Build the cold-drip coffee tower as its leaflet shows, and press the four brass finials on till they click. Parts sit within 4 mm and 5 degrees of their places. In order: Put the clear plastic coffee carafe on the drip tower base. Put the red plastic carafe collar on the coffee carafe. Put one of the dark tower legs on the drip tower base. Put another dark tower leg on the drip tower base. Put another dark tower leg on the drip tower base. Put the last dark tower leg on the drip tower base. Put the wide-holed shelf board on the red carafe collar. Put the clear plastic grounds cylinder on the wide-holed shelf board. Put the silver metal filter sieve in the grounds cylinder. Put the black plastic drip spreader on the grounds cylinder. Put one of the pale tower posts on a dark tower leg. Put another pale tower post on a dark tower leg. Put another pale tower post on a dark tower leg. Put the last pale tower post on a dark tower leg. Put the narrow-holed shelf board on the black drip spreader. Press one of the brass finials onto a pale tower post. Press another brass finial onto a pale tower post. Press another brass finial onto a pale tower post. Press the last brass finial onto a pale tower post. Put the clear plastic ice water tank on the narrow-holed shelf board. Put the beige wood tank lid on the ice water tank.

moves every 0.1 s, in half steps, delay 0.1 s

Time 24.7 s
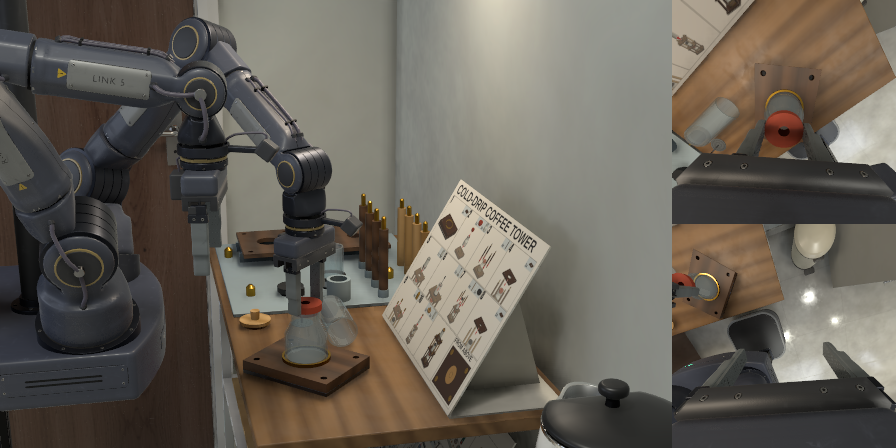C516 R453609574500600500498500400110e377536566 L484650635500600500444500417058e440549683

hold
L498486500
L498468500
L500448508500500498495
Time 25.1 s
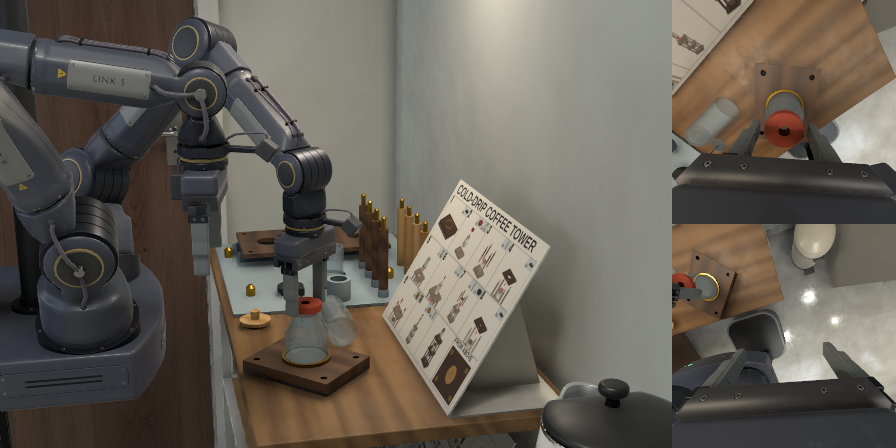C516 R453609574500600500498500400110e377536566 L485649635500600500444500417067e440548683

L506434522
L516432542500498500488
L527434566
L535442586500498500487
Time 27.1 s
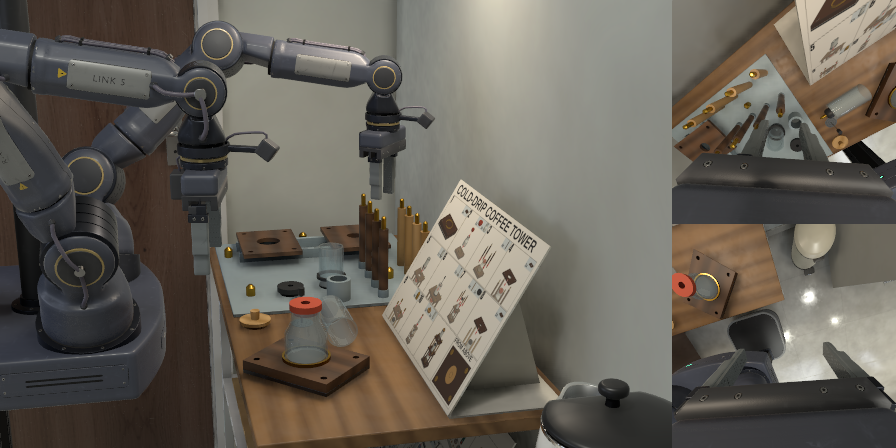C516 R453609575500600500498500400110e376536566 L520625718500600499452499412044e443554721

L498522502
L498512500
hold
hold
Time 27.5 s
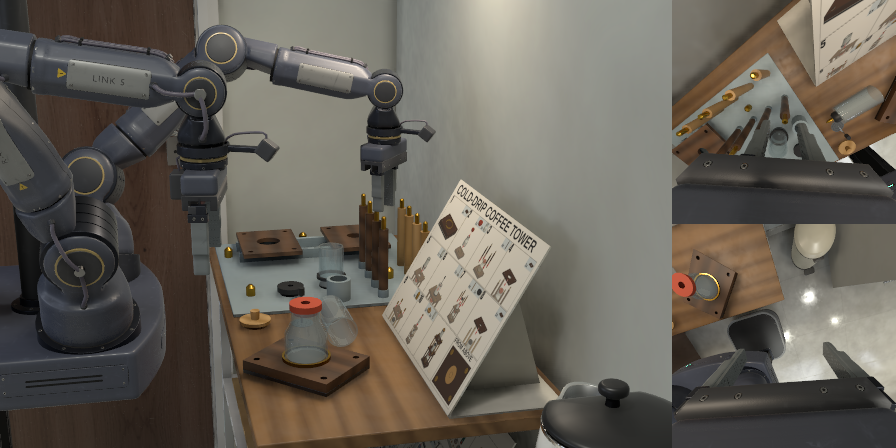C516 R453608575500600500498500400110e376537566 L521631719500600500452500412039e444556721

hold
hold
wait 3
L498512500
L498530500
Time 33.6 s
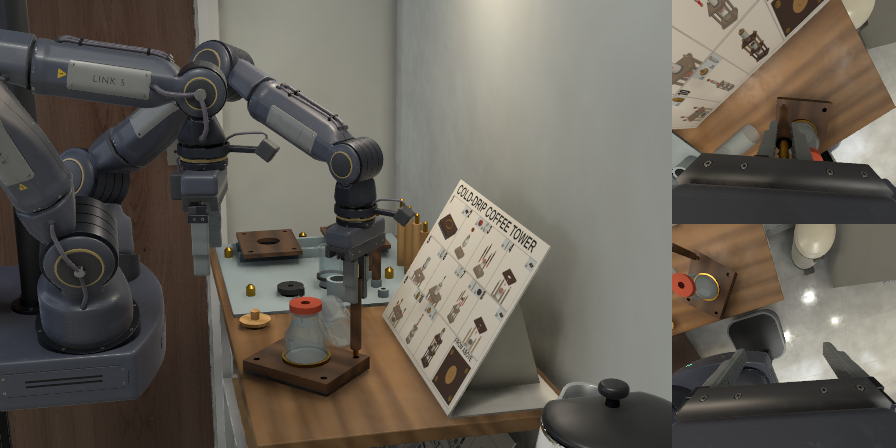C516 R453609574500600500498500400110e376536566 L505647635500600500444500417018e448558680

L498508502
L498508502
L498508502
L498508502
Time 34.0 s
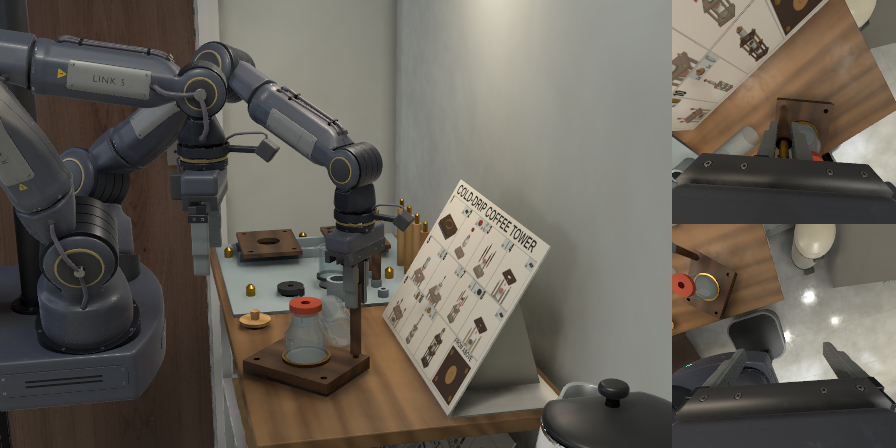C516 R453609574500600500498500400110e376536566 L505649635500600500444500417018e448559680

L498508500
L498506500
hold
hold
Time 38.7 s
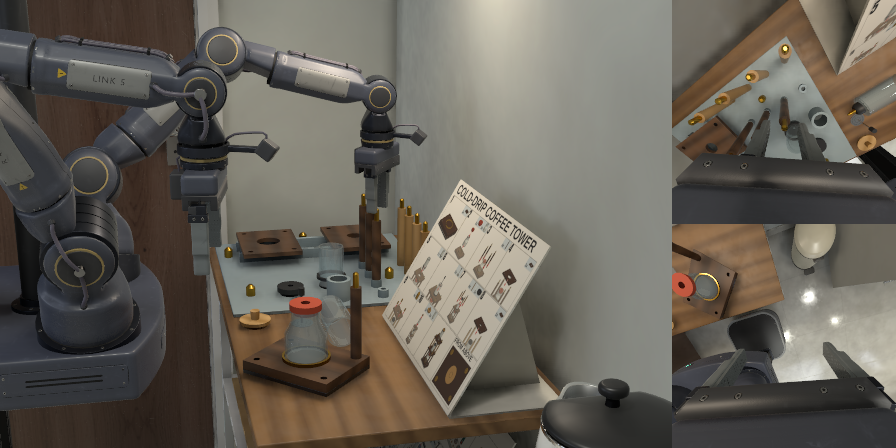C516 R453608575500600500498500400110e376537566 L518637734500600500452500412039e443558728

L496552500
L498540500
L498530500
L498518500
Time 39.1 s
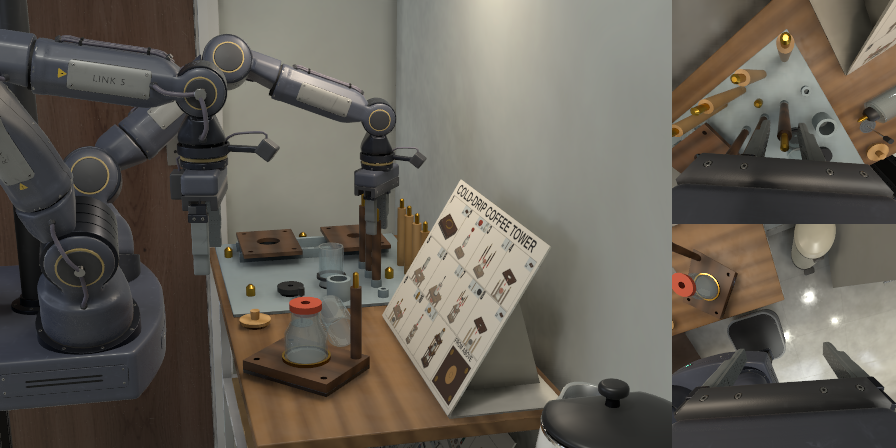C516 R453608575500600500498500400110e376537566 L518648734500600500452500412039e445561729

L498512500
hold
hold
L498498500500500498470
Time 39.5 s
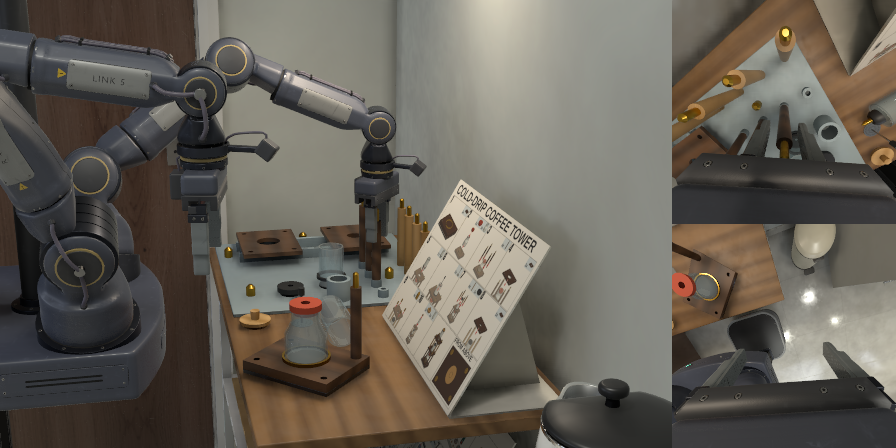C516 R453608575500600500498500400110e376537566 L518651734500600500452500412039e446562729

hold
hold
hold
hold
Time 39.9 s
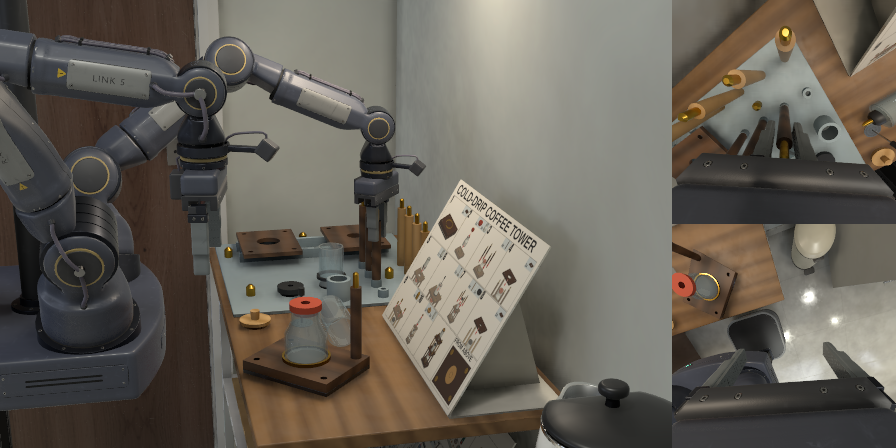C516 R453608575500600500498500400110e376537566 L518651734501600500452500412019e446562729

hold
L498496500
L498482500
L498464500
L498446496
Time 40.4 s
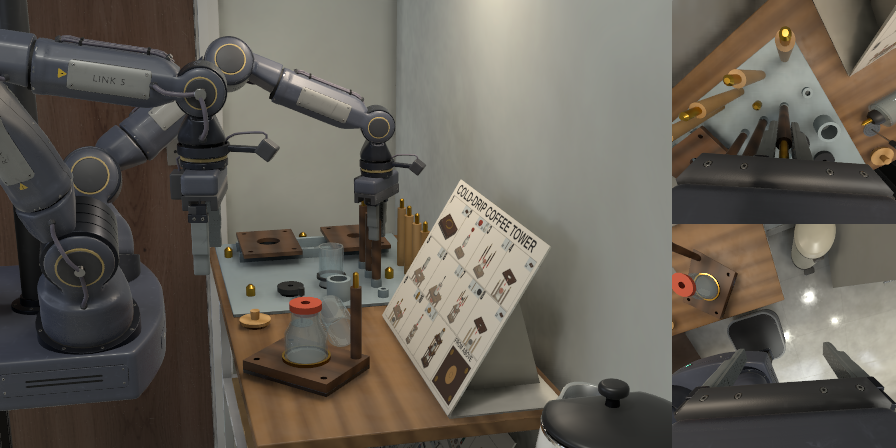C516 R453609575500600500498500400110e376537566 L518650734501600500452500412018e445561729

L496434488
L490422468500502500500
L485420446
L481424424
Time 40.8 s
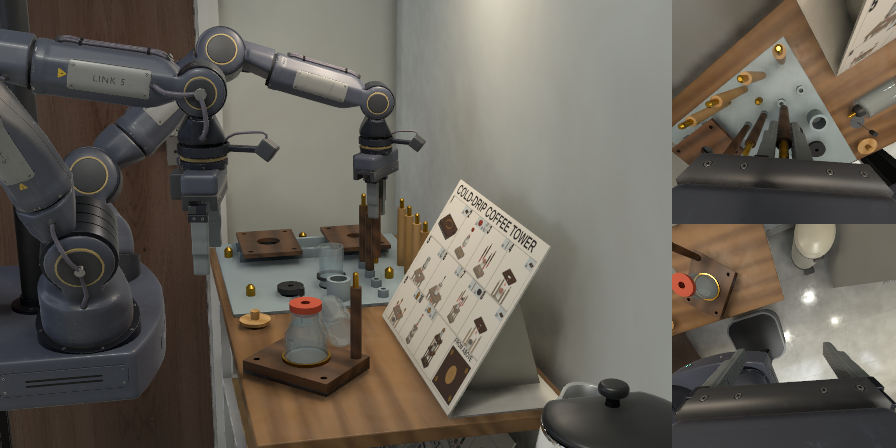C516 R453608575500600500498500400110e376537566 L517636730501600500451500413018e442556727

L479436414500502502500
L477446406
L477454404500502500500
L475460398
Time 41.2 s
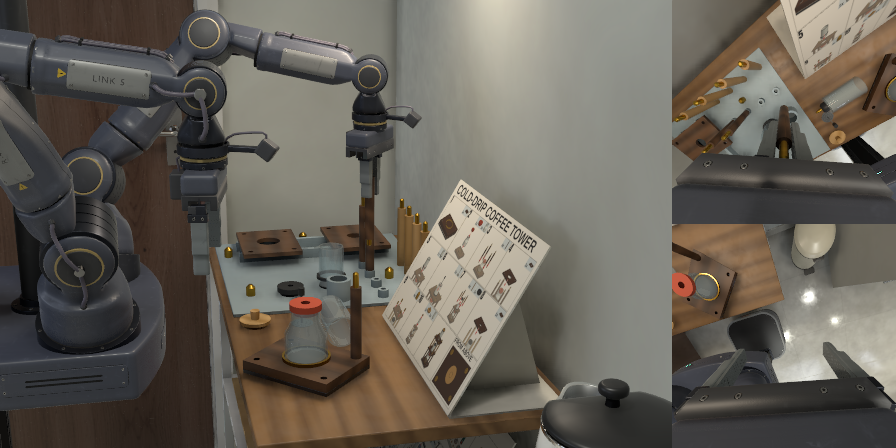C516 R453609575500600500498500400110e376536566 L513622713500600500450500413018e437548720

L475466398500502500500
L475472398
L475476396498502500500
L473480394498504500500
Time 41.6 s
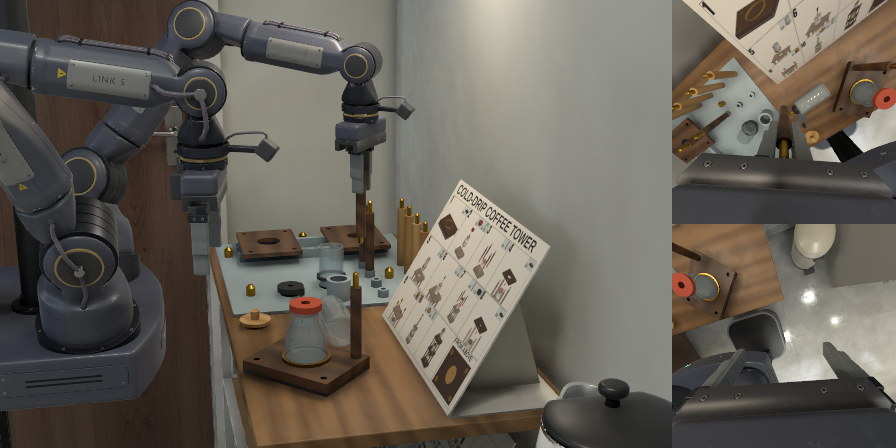C516 R453609575500600500498500400110e376536566 L508615690501600500449501414018e434543712

L475486396
L475490396500502500500
L475494396500502500500
L473502394
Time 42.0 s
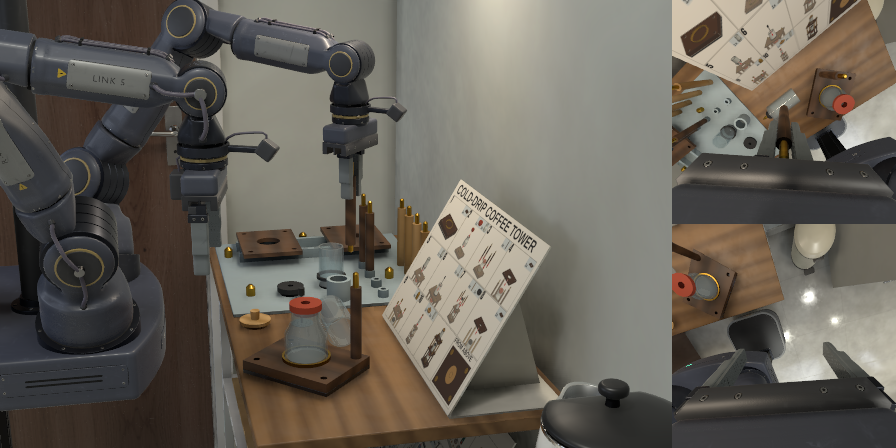C516 R453609574500600500498500400110e376536566 L503612667500600500448500415018e434542702

L475508396500502500500
L475514396498504500500
L475522396
L475534402
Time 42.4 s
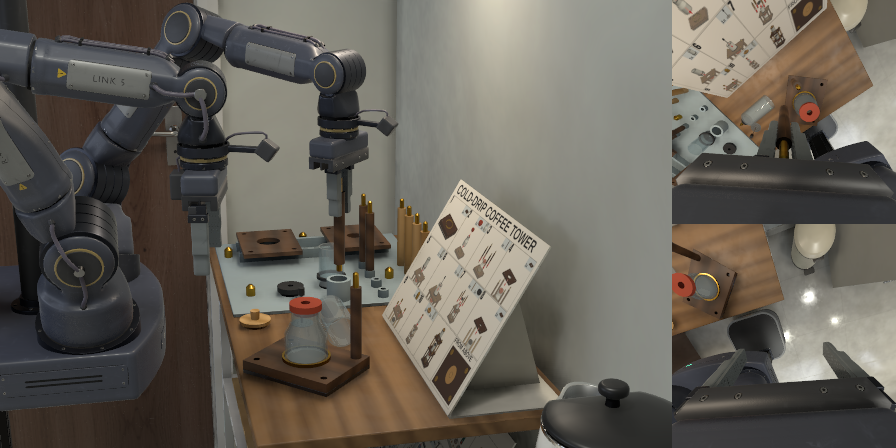C516 R453609574500600500498500400110e377536566 L498614644500600500446500416018e436544690

L475546404500502500500
L479560416
L481574428500502498500
L486580450
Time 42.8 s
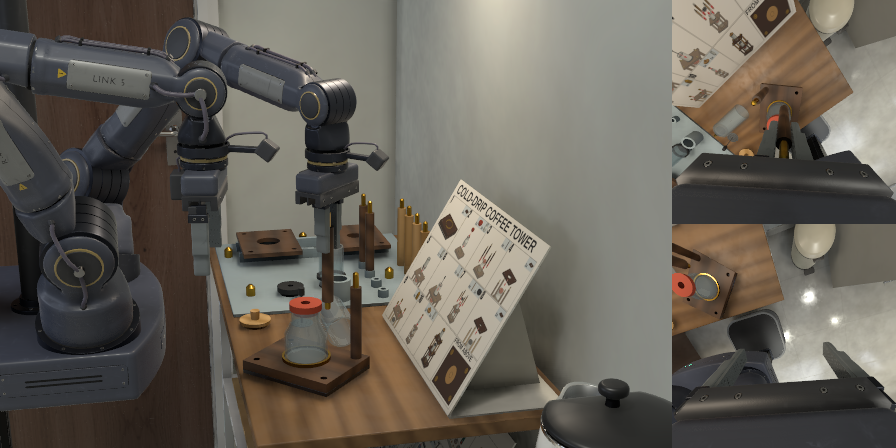C516 R453609574500600500498500400110e377536566 L494624623500600500445500416018e439549677

L490582470
L494566486498502500500
L496548496
L498528500
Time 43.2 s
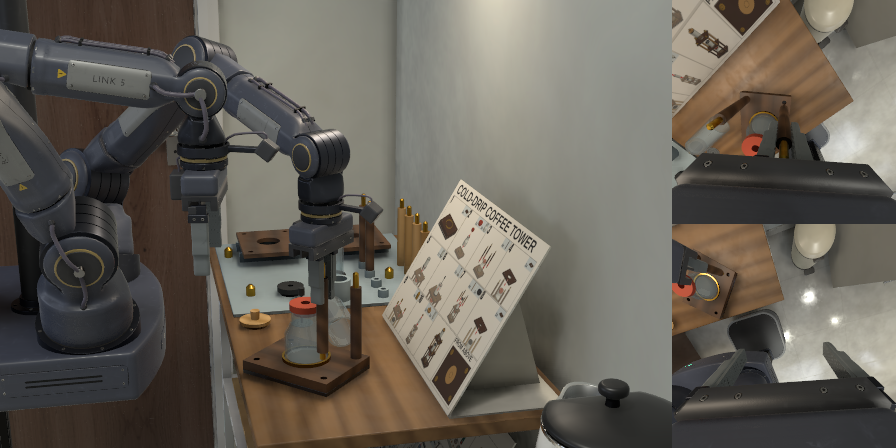C516 R453609574500600500498500400110e376536566 L492641615500600500444500417018e442556670

L498514502
L498504502
L498502504
hold
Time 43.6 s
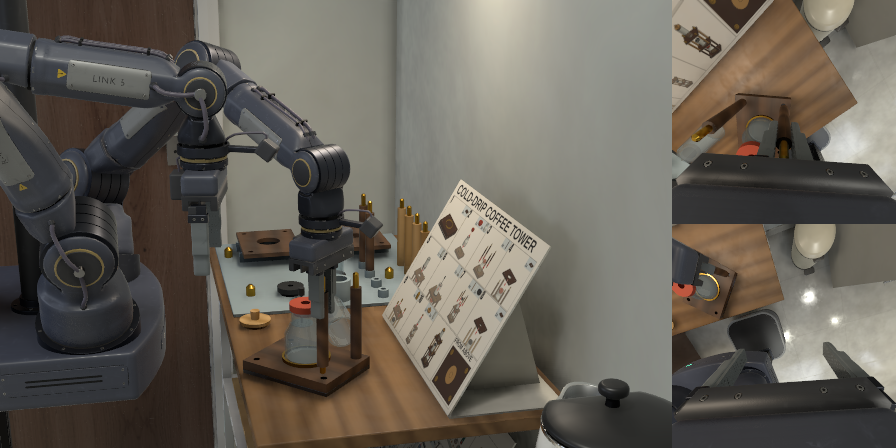C516 R453609574500600500498500400110e376536566 L492645615500600500444500417018e443557669

hold
hold
L500500500
L500504500
L500506502
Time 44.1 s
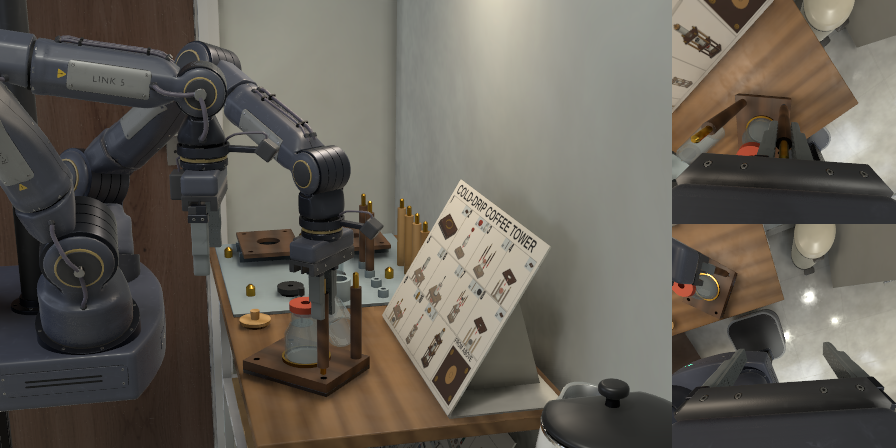C516 R453609574500600500498500400110e376536566 L492646615500600500444500417018e443557669

L500508502
L498510502
L498510502
L498510502
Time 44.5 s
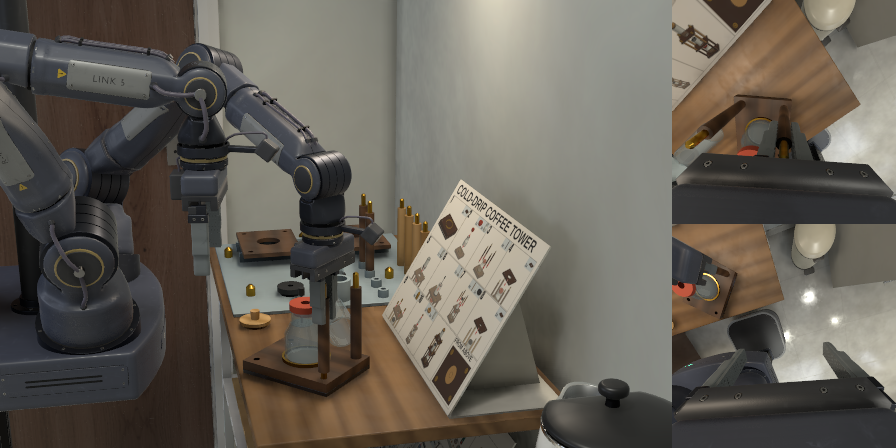C516 R453609574500600500498500400110e376536566 L492648615500600500444500417018e444558669

L498510502
L498508502
L498508502
L498506502
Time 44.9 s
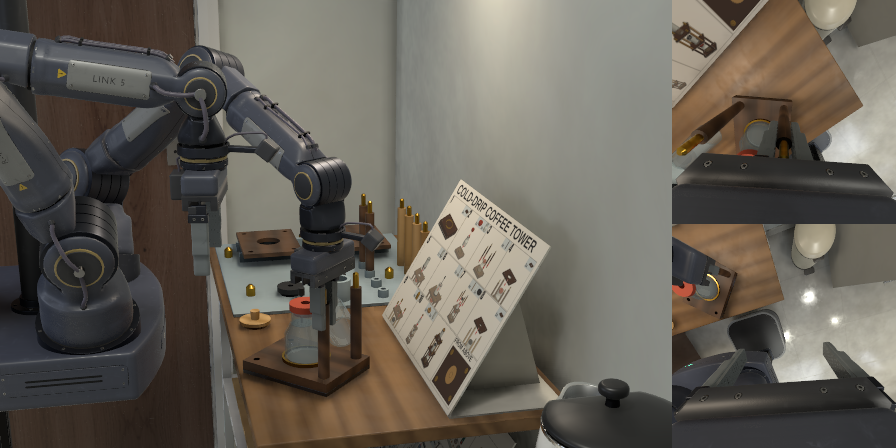C516 R453609574500600500498500400110e376536566 L492650615500600500444500417018e444559668

hold
hold
L498502502500500500515
L498502502500500500513
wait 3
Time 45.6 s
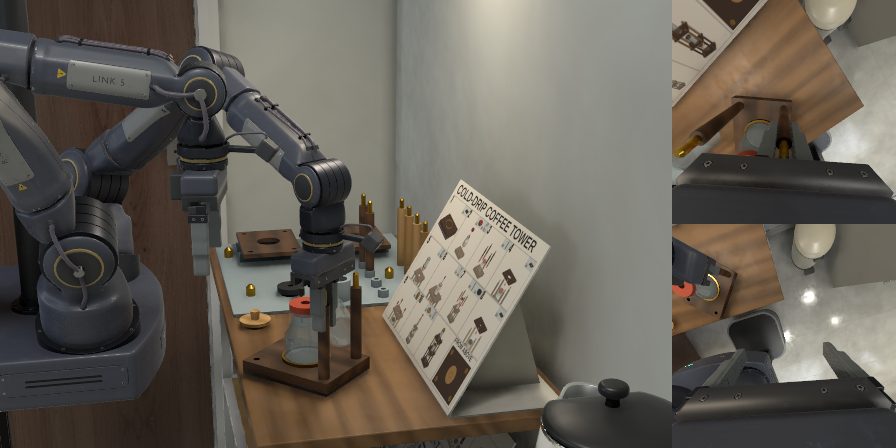C516 R453609574500600500498500400110e377536566 L492651615500600500444500417020e445559668

hold
L498486502
L498466500
L498444500
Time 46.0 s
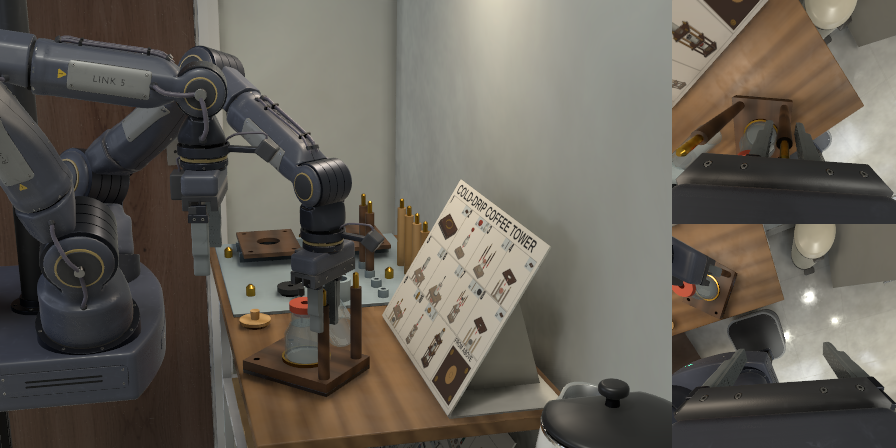C516 R453609574500600500498500400110e376536566 L492649615500600500444500417031e445559668

L496430502
L496424502
L498428502
L502432516500500500505
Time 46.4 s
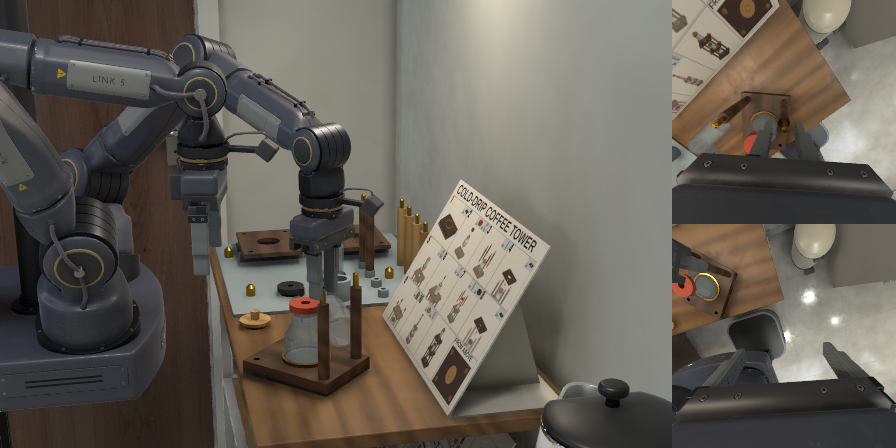C516 R453609574500600500498500400110e376536566 L492635615500600500444500417031e441554670

L504438540
L509446568500498500503
L513456590
L515464604500498500500
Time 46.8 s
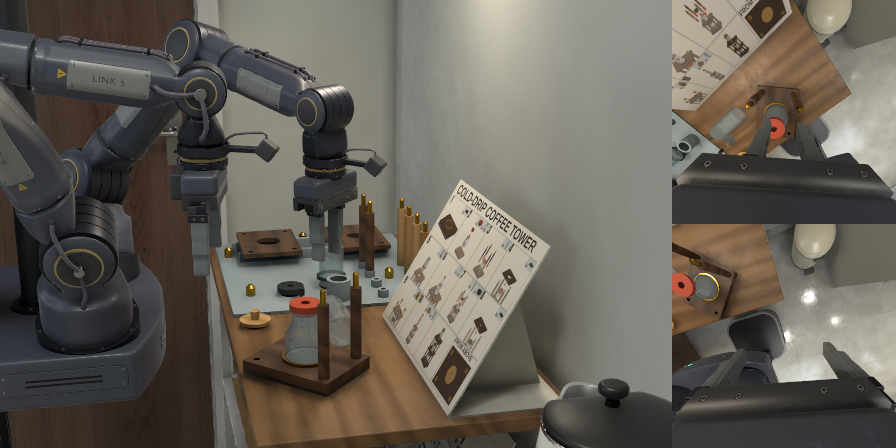C516 R453609574500600500498500400110e376536566 L494622625500600500445500417036e438549677

L517472610500498500500
L517478610500498500503
L517482610
L515484612502498500505
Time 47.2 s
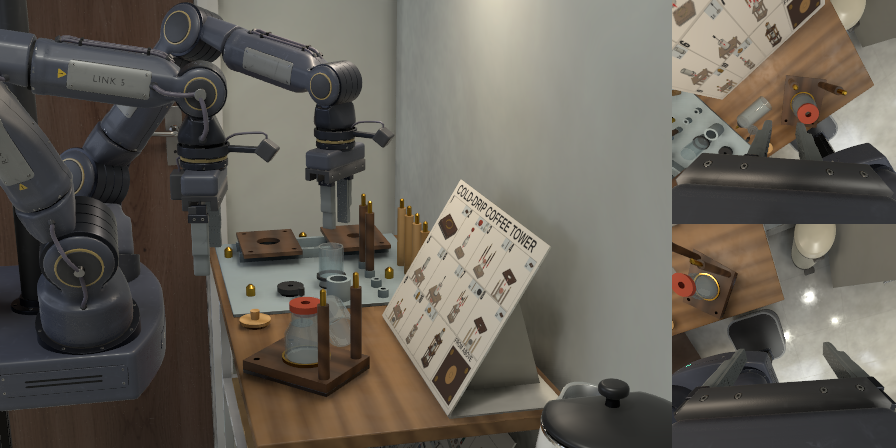C516 R453609574500600500498500400110e377536566 L498617648501600499446500416034e435543692

L515488612502496500500
L515490608
L517492612500498500500
L517494612500498500500
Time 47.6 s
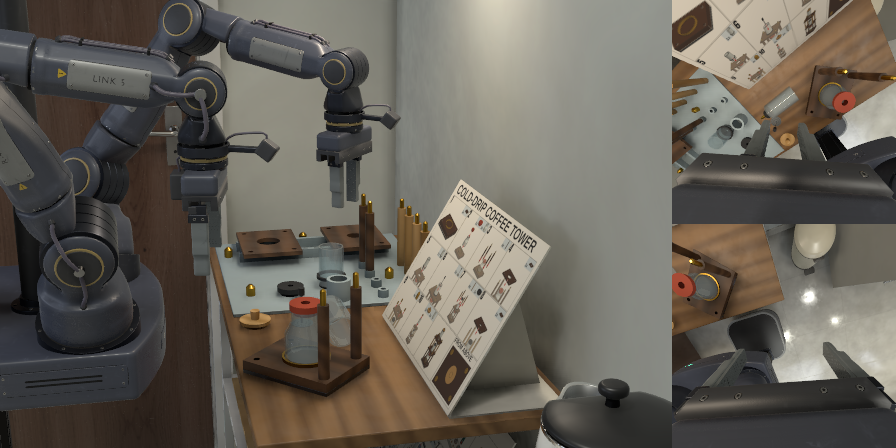C516 R453609574500600500498500400110e377536566 L502615672500600500447500415039e432541704

L517496612500496500500
L517498612
L515502610500498500500
L517504612
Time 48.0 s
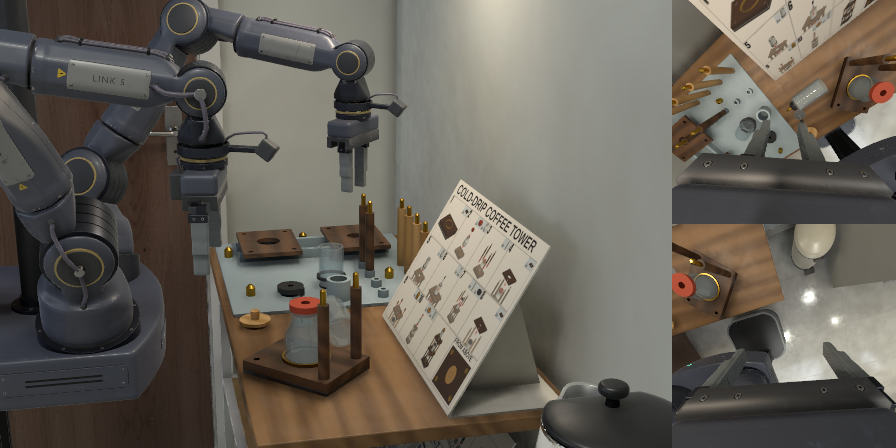C516 R453609574500600500498500400110e376536566 L506614696500600499449500414039e431541714

L517504610502498500500
L517508608502496500500
L517512608
L517518612500498500500
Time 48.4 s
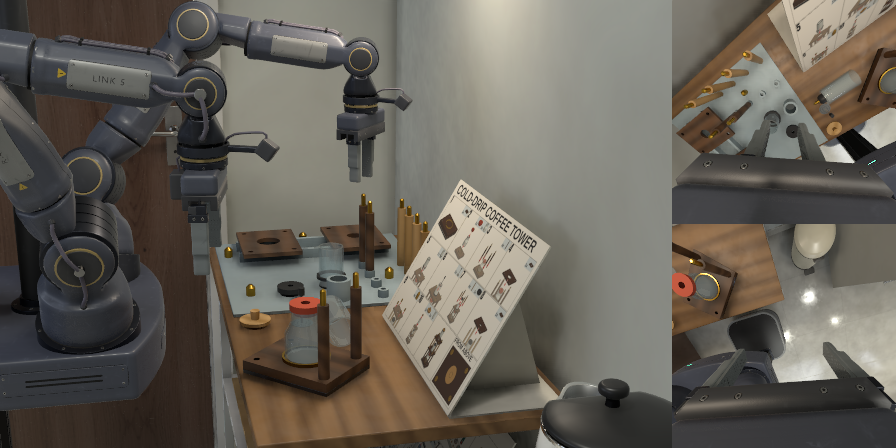C516 R453609575500600500498500400110e376536566 L510616720500600500451500413039e432545721

L515522608
L513530598500498500500
L513538584
L509544558
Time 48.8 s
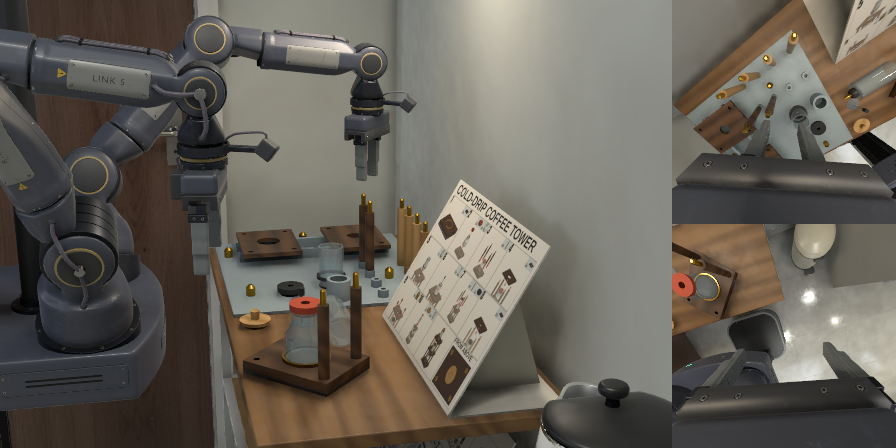C516 R453608575500600500498500400110e376537566 L514622743499600499452499412039e437552729

L504544530
L500534510
L498520502
L498510500
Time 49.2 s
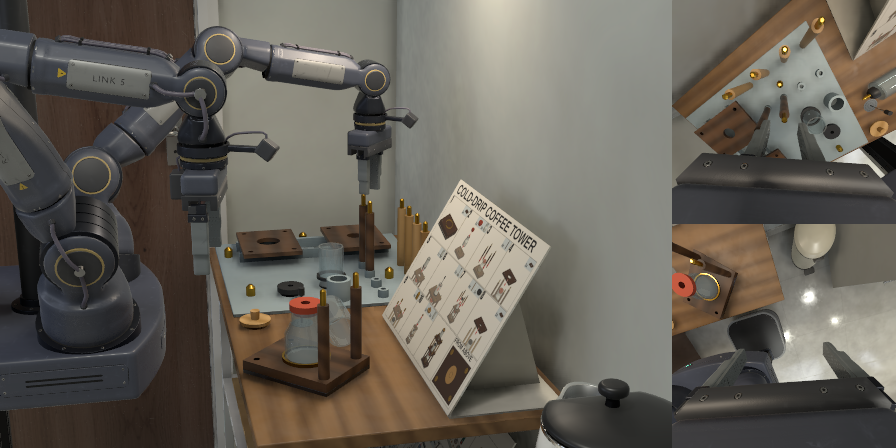C516 R453608575500600500498500400110e376537566 L515631749499600500452499412039e440557733

hold
hold
hold
L498518498
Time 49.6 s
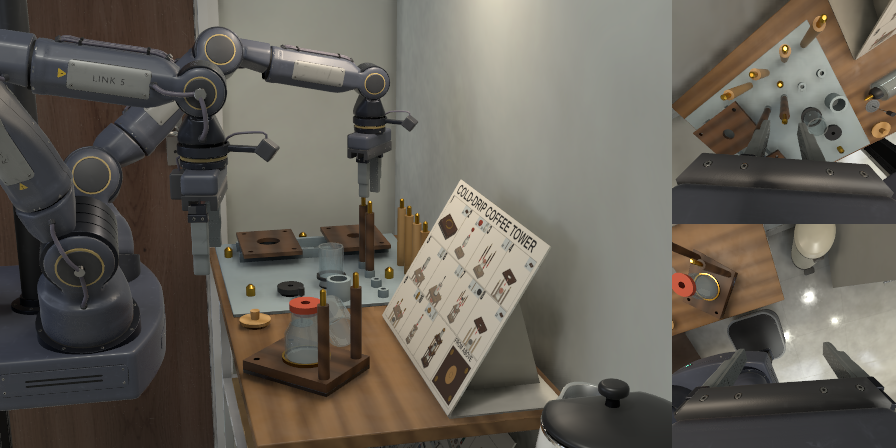C516 R453608575500600500498500400110e376537566 L515632749500600500452500412039e440557733

L498540498
L498554500
L498560500502500498500
L498558500
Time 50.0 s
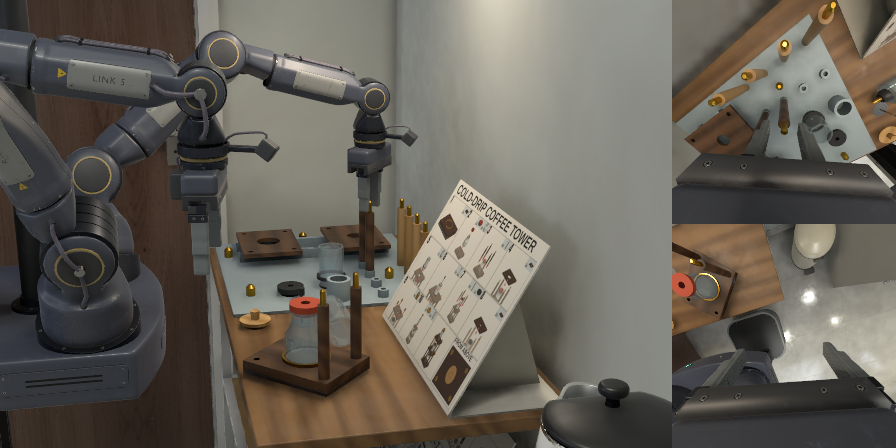C516 R453608575500600500498500400110e376536566 L515641749500600500452500412039e441559733

L498548500
L498532500
L500518500
L498506500
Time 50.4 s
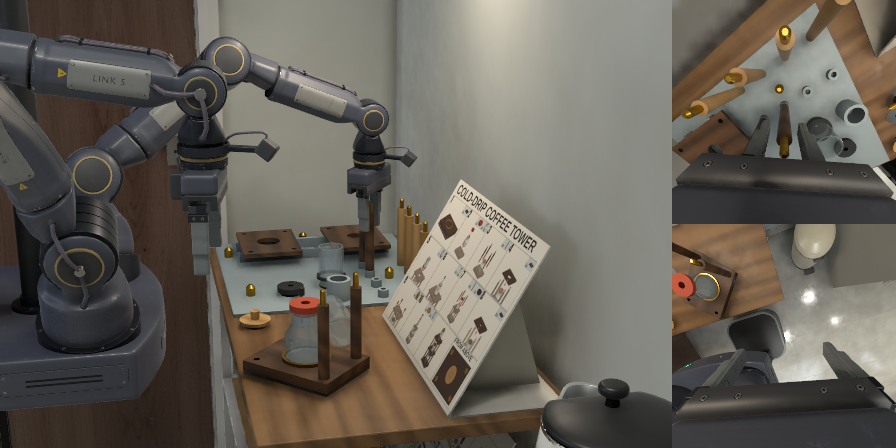C516 R453608575500600500498500400110e376537566 L515650749500600501452501412039e443562734

hold
hold
L498498500500500500470
hold
hold
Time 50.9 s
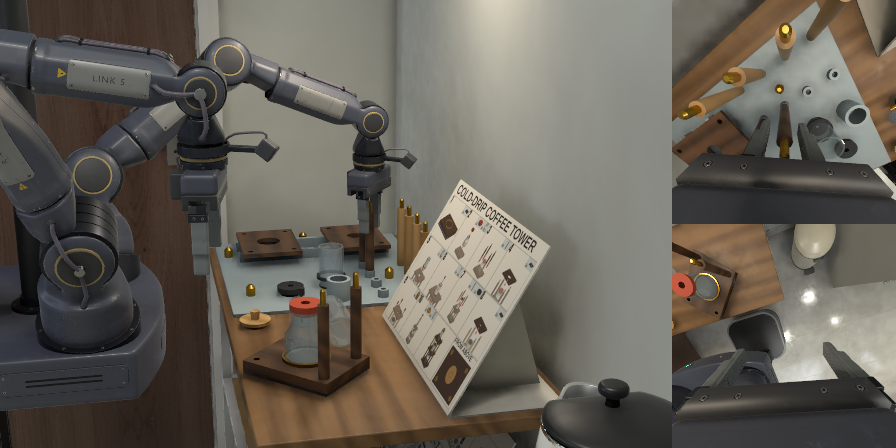C516 R453608575500600500498500400110e376537566 L515651749500600501452501412039e443562734

hold
hold
L500500500
L500496500
L500482500
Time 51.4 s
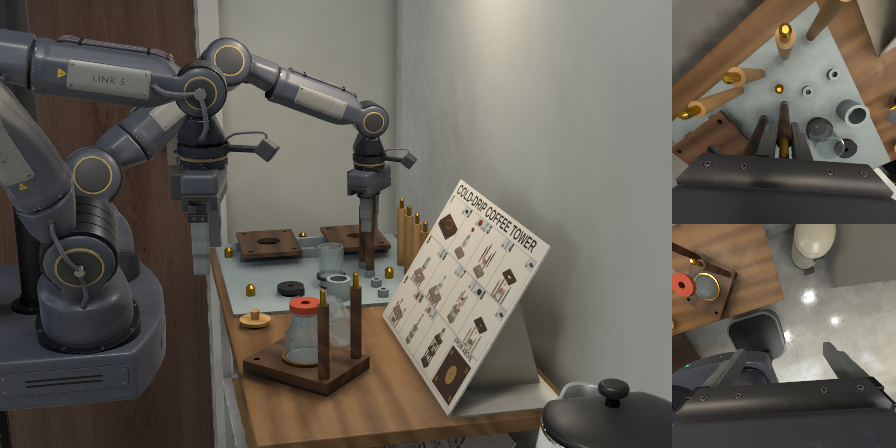C516 R453608575500600500498500400110e376536566 L515651749500600501452500412018e443562734

L498464498
L496450494
L492444484
L480442458
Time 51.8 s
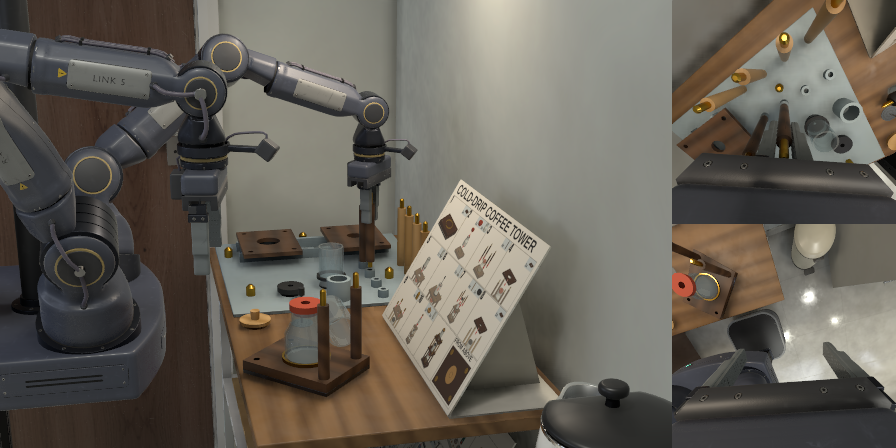C516 R453608575500600500498500400110e376537566 L515645748500600501452501412018e442560734

L471444432
L463454412500502500500
L459464404
L459474402498504502500
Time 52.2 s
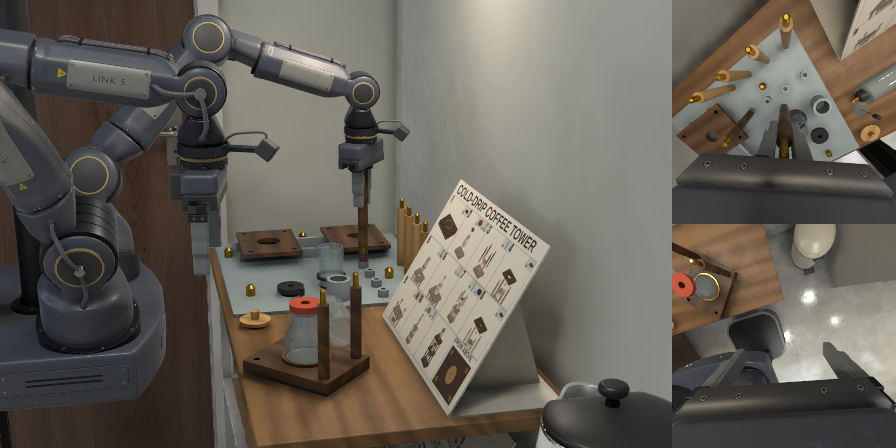C516 R453608575500600500498500400110e376536566 L509633735501600501451501413018e435550728

L457480398
L457484396500502500500
L459488400500504500500
L459492400e484482480
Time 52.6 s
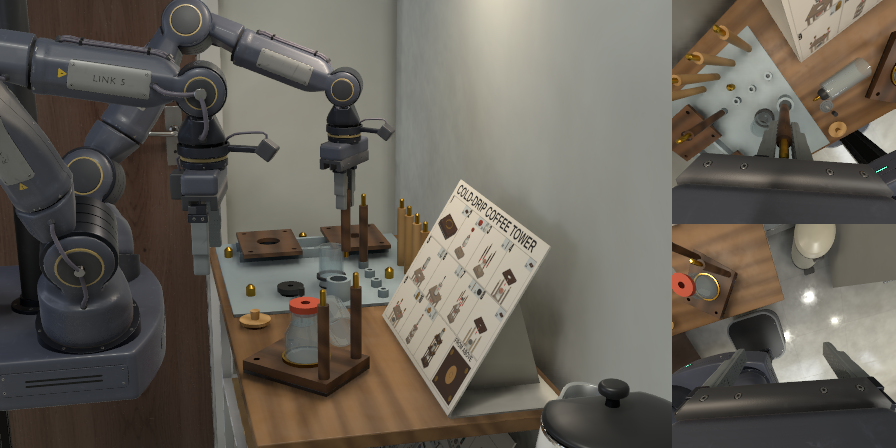C516 R453608575500600500498500400110e376536566 L501629713501600501450501414018e428542722

L457496398498502500500
L457500398500504500500
L457504396
L459508400500502500500
